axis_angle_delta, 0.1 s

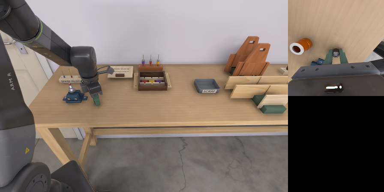R 326 -323 875, 1 0 -100, -98 20 -1, 22. Base. Camera -192 -136 1362, 54 -51 -67, -68 -73 1

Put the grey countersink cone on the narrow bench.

position: 0.0 0.0 -0.1; rotation: -0.34 0.56 0.76 0.1; gripper: 4.2
base: 0.0 0.0 0.0
